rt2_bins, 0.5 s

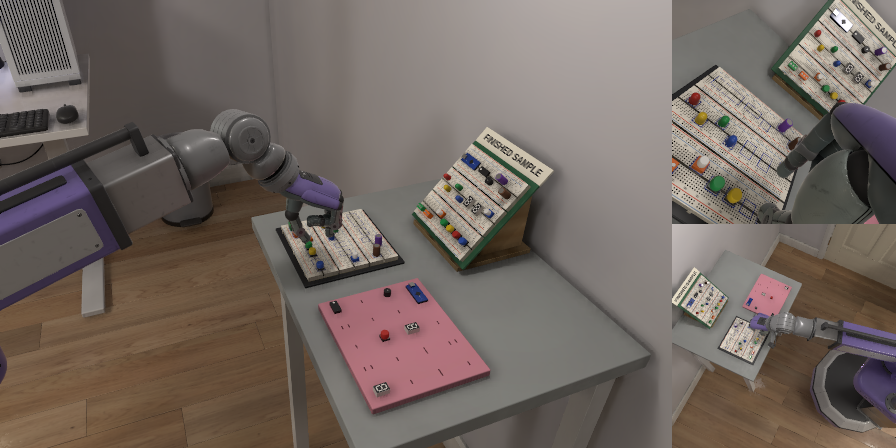R 610 343 872, 0 0 -100, 96 29 0, 10, tips 15 27 121, 15 69 123, 7 35 82, -8 30 76, -18 32 68. Camera 597 -387 1379, 5 83 -56, 100 -7 -1

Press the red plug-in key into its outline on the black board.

0 164 52 128 128 128 128 225 128 128 129 128 128 128 127 128 131 128 128 129 128 129 129
